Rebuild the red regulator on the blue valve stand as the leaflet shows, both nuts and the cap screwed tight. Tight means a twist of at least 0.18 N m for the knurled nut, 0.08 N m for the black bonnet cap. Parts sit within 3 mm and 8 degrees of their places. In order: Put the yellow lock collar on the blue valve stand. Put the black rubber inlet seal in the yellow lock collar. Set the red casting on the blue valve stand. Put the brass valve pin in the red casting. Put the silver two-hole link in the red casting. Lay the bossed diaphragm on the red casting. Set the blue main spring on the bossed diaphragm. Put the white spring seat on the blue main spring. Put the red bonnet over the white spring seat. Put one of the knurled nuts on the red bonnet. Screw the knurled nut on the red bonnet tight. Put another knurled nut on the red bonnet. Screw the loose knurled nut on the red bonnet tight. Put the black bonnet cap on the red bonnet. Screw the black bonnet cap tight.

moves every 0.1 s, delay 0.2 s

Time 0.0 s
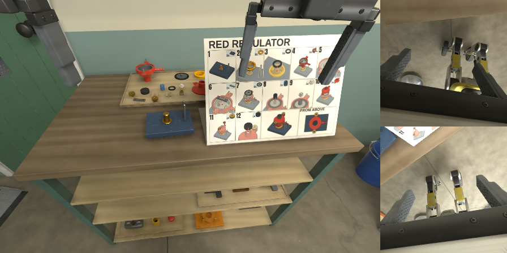C543 R537532312500600500598500478110e593509280 L447529305500600500598500478110e390487262 E513543

hold
R500498500 L500498500
R500493500e500493500 L500493500e500493500
R500486500e500486500 L500487500e500486500
R500480500e500480500 L500481500e500480500
R500476500e499477500 L500476500e501478500
R500474500e499476500 L500473500e501477500
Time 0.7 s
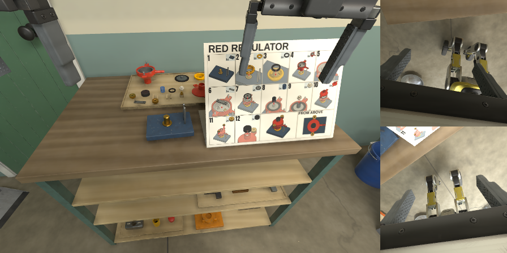C543 R537532312500600500598500478110e593510280 L447529305500600500598500478110e390488262 E513543

R500475500e499477500 L500475500e501477500
R500478500e500478500 L500478500e500478500
R500480500e500479500 L500479500e500479500
R500480500e500479500 L500480500e500479500
R500479500e500479500 L500480500e500479500
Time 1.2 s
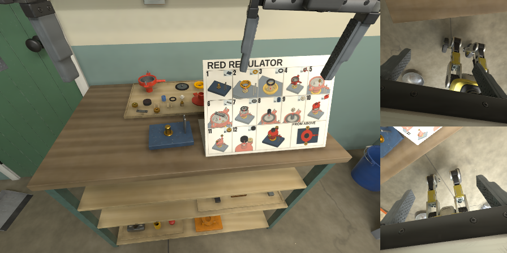C543 R537530312500600500598500478110e592509280 L447527305500600500598500478110e390488262 E513543

R500479500e500479500 L500480500e500479500
R500479500e500480500 L500479500e500479500
R500480500e500480500 L500479500e500479500
R500480500e500480500 L500480500e500479500
R500480500e500479500 L500480500e500480500
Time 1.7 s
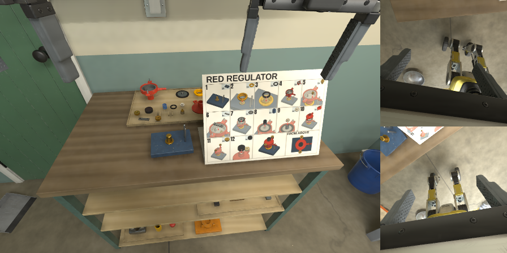C543 R537530312500600500598500478110e592509280 L447528305500600500598500478110e390488262 E513543

R500483500e501481500 L500483500e499481501
R500488500e502485500 L500488500e498484501
L500495500
hold
hold
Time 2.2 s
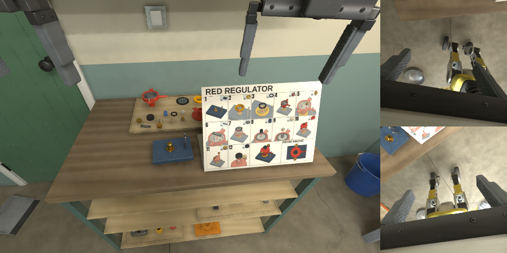C543 R537532312500600500598500478110e593510280 L447529305500600500598500478110e390488262 E513543

hold
hold
B500500499
B503500493
B509500480
L501500501 B516500465
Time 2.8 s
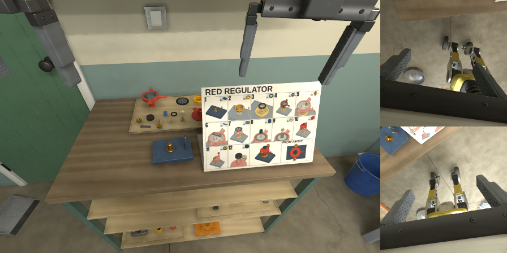C543 R537532312500600500598500478110e593509280 L447529305500600500598500478110e390487263 E513543

B521499451
L502500502 B526498441
R502500499 B530498433
B532498428
B532498426
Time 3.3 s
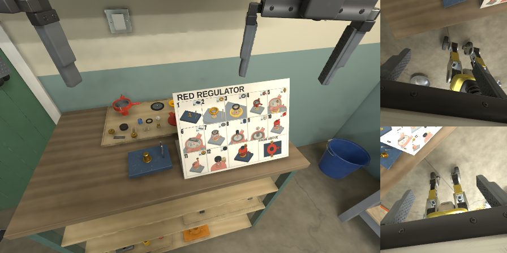C543 R537532312500600500598500478110e591509280 L447529305500600500598500478110e389487258 E513543

B531498427
B529498432
B526498439
B522499449
B517500462
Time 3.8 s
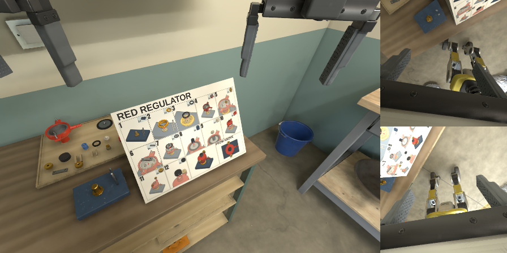C543 R537532312500600500598500478110e591509280 L447529305500600500598500478110e389487258 E513543

L499500499 B511500476
R498499500
L498500498 B500500501
B499500509
R499500499 B500500516
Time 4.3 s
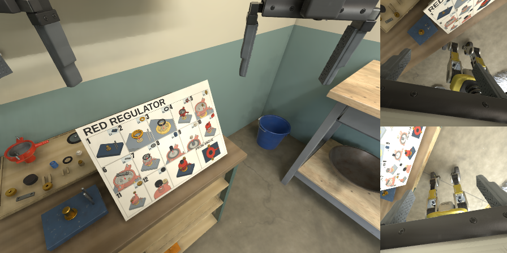C543 R537532312500600500598500478110e593509279 L447529305500600500598500478110e390487262 E512543

B501500523
R499500501 B501500529
B500500534
B500500540
B500500546
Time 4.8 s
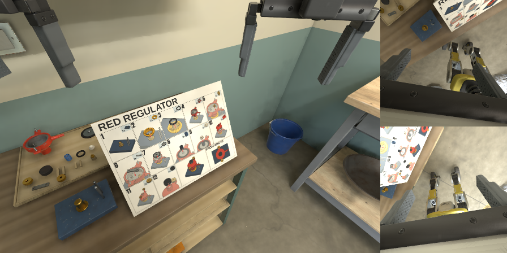C543 R537532312500600500598500478110e593509280 L446529305500600500598500478110e390487262 E513543

B500500552
L499500500 B500500557
B500500562
R499500500 B500500567
B500500571
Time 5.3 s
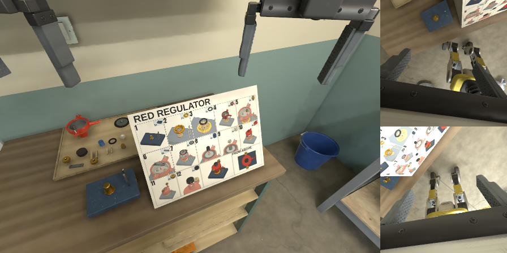C543 R537532312500600500598500478110e594509277 L446529305500600500598500478110e391488265 E513543

B500500574
B500500577
B500500580
B500500582
B500500584
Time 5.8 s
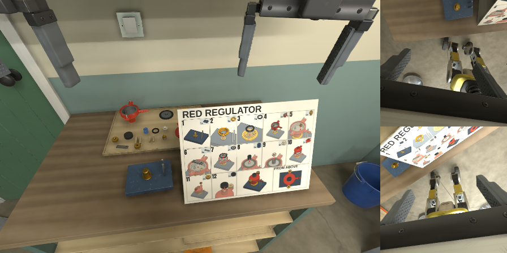C543 R536532312500600500598500478110e594509277 L446529305500600500598500478110e391488265 E513543

L500500499 B500500585
B500500586
B500500586
B500500586
B500500585
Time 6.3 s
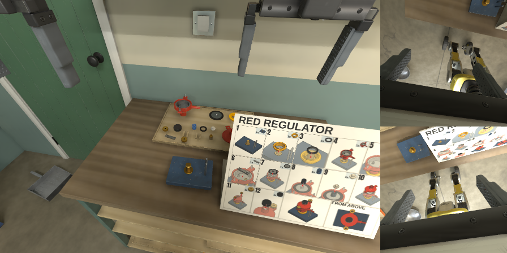C543 R536532312500600500598500478110e592509280 L446529305500600500598500478110e390488262 E513543

B500500584
B500500583
B500500580
B500500577
B500500574
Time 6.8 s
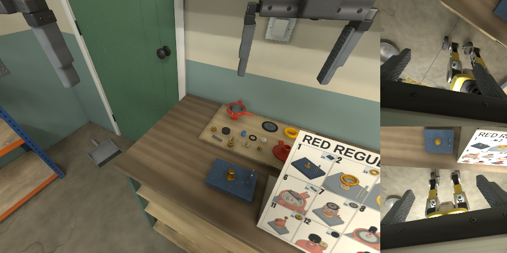C543 R536532312500600500598500478110e592509280 L446529305500600500598500478110e390488262 E513543

B500500571
B500500567
B500500562
B500500557
B500500552
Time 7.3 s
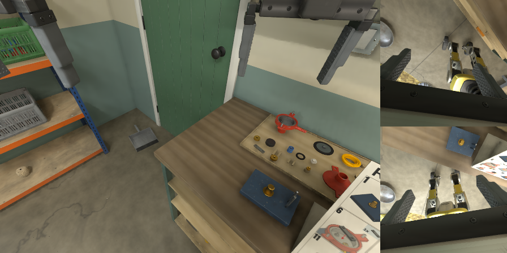C543 R536532312500600500598500478110e594509278 L446529305500600500598500478110e391488265 E513543

B500500547
R501500500 B500500541
L501500501 B500500535
B500500529
B500500523
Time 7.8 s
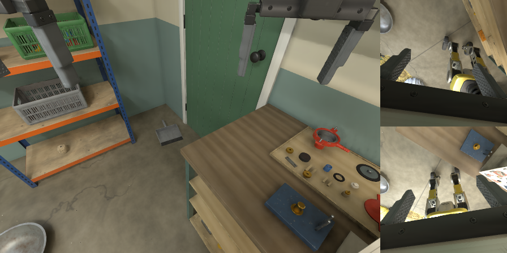C543 R537532312500600500598500478110e593509279 L446529305500600500598500478110e390488263 E513543

B500500516
R501500499 B500500509
hold
L501500500
hold
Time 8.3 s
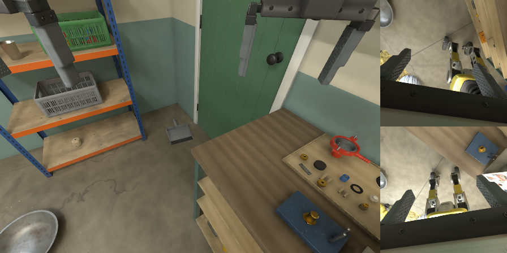C543 R537532312500600500598500478110e593509280 L446529305500600500598500478110e390487262 E513543

hold
hold
E489502
E464505
E431510
E398515
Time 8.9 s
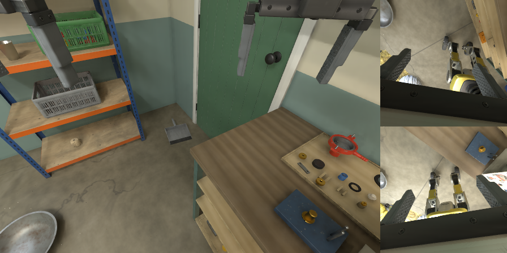C544 R535532313500600500598500480110e592509282 L445529304500600500598500480110e389487260 E511543

E375518
E365520
E371519
E391516
E425511
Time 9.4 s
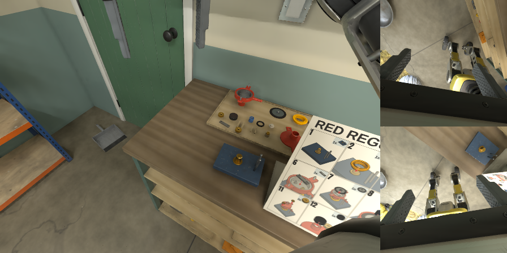C549 R478530318500600500590500543110e542507327 L411527257500600500590500543110e393485188 E474549

hold
hold
hold
hold
hold
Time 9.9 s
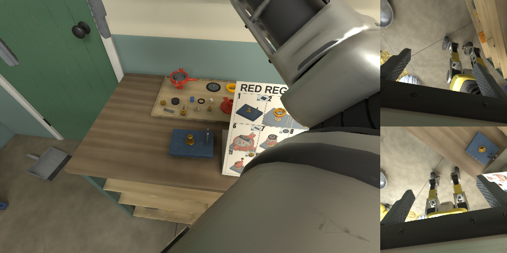C551 R456529309500600500576500565110e516506334 L407527233500600500576500565110e407485162 E460551

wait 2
R504503505500502500466e509497502
R510507512501504501500e520494505
R519512521502506502500e534490507
R525516529503508502500e544489507
R530519535503510502500e550493506
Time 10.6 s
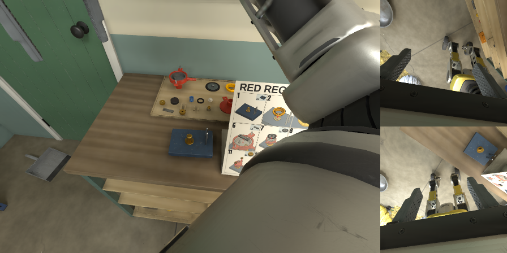C551 R459531313499600501579500562076e519505335 L407526233500600500576500565110e407485162 E459551

R532521537503511502500e547501505
R532521538503512502500
R532521538503512502500
R533522538503512501500
R533522538503511501500
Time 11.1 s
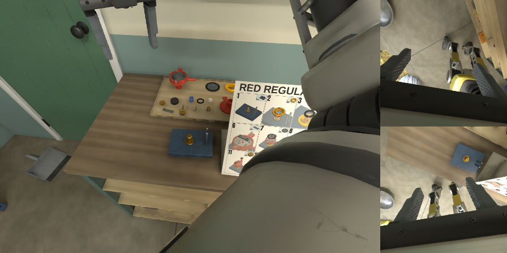C551 R475542332496600507589500545076e544505339 L407527233500600500576500565110e407485162 E459551

R533521538504511501500
R533521538504511501500
R533521538504512501500
R533522538504512500500e528512492
R533522538504511500500e526510491
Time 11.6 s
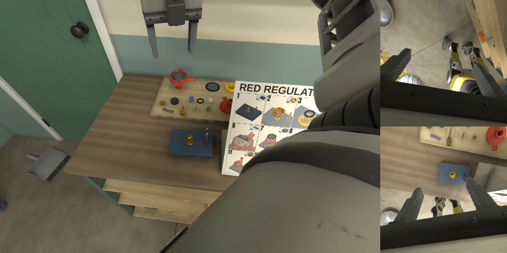C551 R492554352496599514597501526076e563515338 L407527233500600500576500565110e407485162 E459551

R533521539504511501500
R533522538504512500500
R533522538505513500500
R533523537505513500500
R533524537505513500500
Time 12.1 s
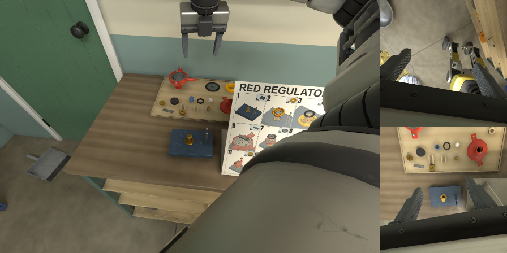C551 R512567375500597522600500502076e578522333 L407527233500600500576500565110e407485162 E459551

R532525537505513499500
R532527536505514499500
R531528535505515499500
R531529535506515499500
R530531533506515498500
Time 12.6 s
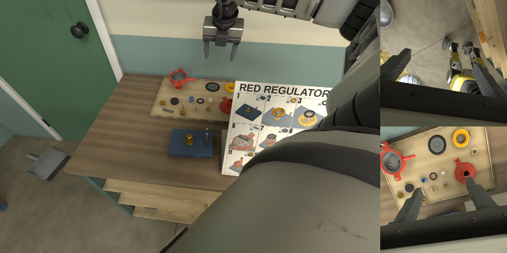C551 R528579392507595529598500479076e581526331 L407527233500600500576500565110e407485162 E459551

R529533532505515498500
R526536530503510499500
R524538528
R521542525
R517545521
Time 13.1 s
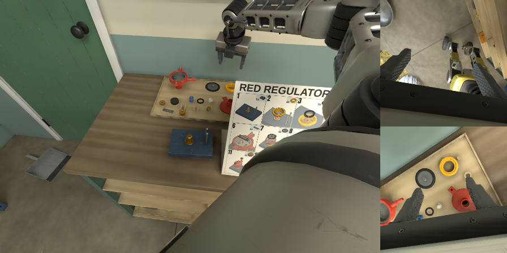C551 R544597409516593533590499457076e577530334 L407527233500600500576500565110e407485162 E459551

R511545515
R507542510
R502534506
R500525502
R499513500
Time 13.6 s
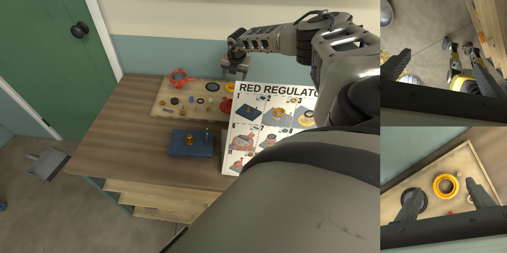C551 R552621418516593533590499457076e565541338 L407527233500600500576500565110e407485162 E459551

hold
hold
R499508499
R500515499
R500517499
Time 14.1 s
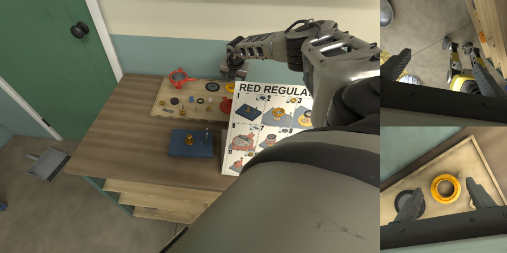C551 R552625418516593534590500457076e563543338 L407527233500600500576500565110e407485162 E459551

R499513500
R499508500
hold
hold
hold
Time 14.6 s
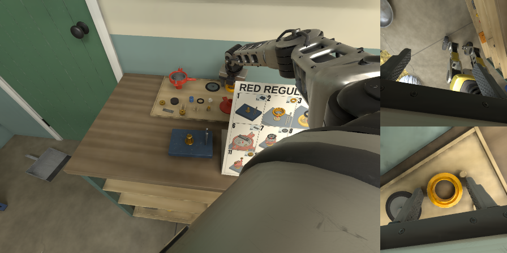C551 R551632418516593534590500457076e560547338 L407527233500600500576500565110e407485162 E459551

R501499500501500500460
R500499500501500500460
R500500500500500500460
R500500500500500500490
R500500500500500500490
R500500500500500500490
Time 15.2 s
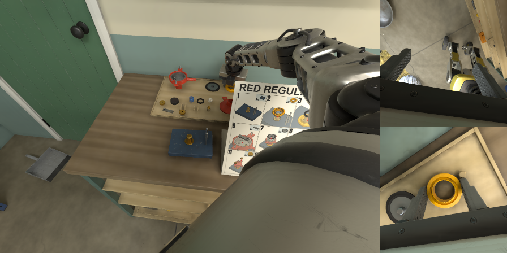C551 R551631418516593534590500457058e560547338 L407527233500600500576500565110e407485162 E459551

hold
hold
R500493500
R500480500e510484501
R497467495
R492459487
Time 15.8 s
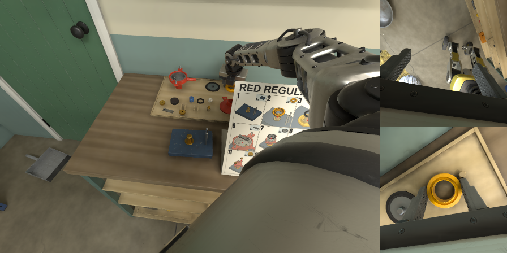C551 R551631418516593534590500457058e561546338 L407527233500600500576500565110e407485162 E459551

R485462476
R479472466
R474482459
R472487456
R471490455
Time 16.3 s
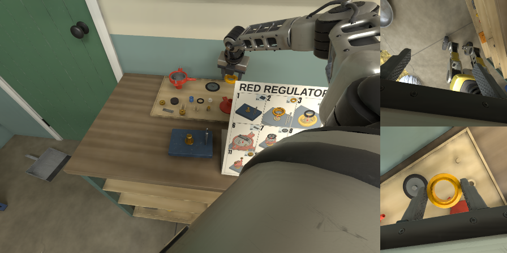C551 R545612409516592535590500457058e574534335 L407526233500600500576500565110e407484162 E459551

R471492455
R471493455
R471495455499499500500
R470497455
R470500455e489498507
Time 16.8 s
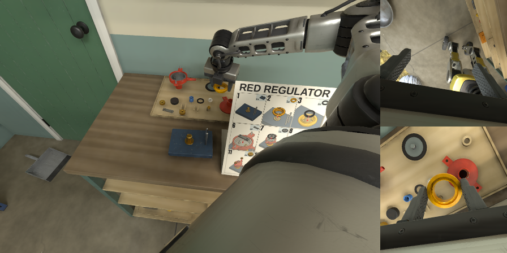C551 R530607385516592535590500457058e580532332 L407526233500600500576500565110e407484162 E459551

R471501455
R471503455
R471504455
R471505455
R473509457
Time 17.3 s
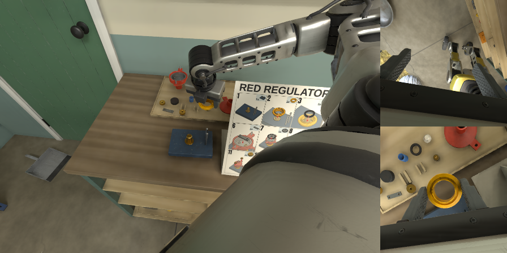C551 R515607361516593534591500458058e574532335 L407527233500600500576500565110e407485162 E459551

R476514462
R482519472
R491522485
R497518495
R499508499
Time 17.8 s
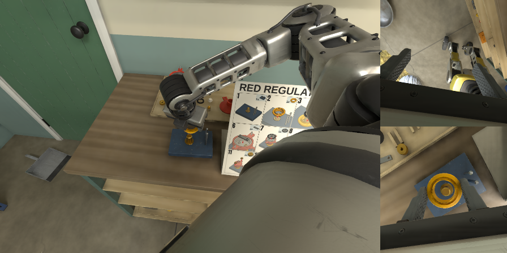C551 R501614339516593534591500458058e557539340 L407527233500600500576500565110e407485162 E459551

hold
hold
hold
hold
R500503501
R500505501e498498501
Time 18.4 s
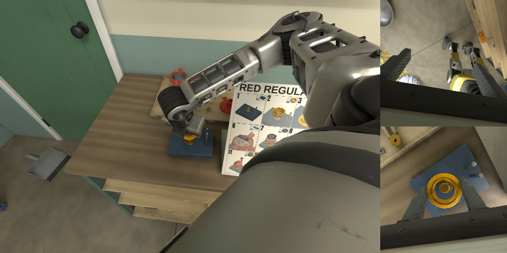C551 R500617339516593534591500458058e556540340 L407527233500600500576500565110e407485162 E459551

R500506501
R500505501
R501506500
R500506500
R500506500
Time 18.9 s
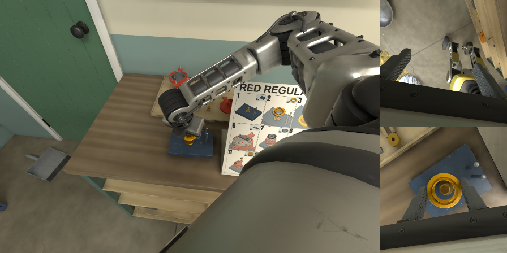C551 R501619339516593534591500458058e555540340 L407527233500600500576500565110e407485162 E459551

R500506500
R500506500
R500506500
R500506500
R500506500
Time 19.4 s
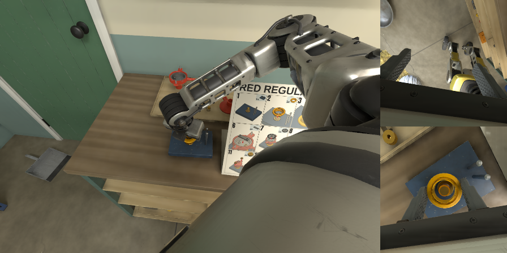C551 R501623339516593534591500458058e554542340 L407527233500600500576500565110e407485162 E459551

R500505500
R500505500
R500506500
R500506500
R500506500
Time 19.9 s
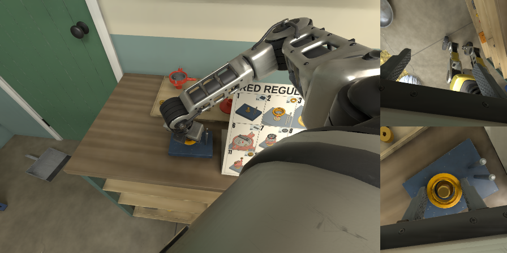C551 R501626339516593534591500458058e554543340 L407527233500600500576500565110e407485162 E459551

R500505500
R500503500
hold
hold
R500501500500500500514
R500501500500500500512
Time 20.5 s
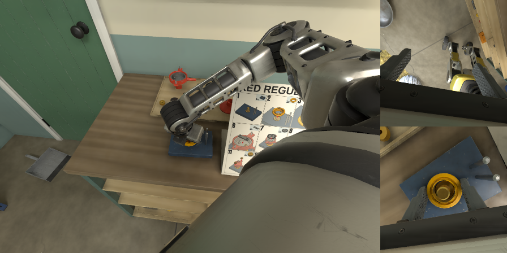C551 R501628339516593534591500458058e553544340 L407527233500600500576500565110e407485162 E459551

hold
hold
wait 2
R500492500
R500479500
R501466507
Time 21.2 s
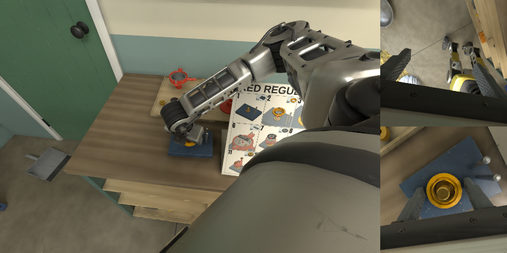C551 R501627339516593534591500458070e554544340 L407527233500600500576500565110e407485162 E459551

R504459517498501501500
R507465530495503502500
R510480542492504504500
R511493549490505505500
R511498552490505505500
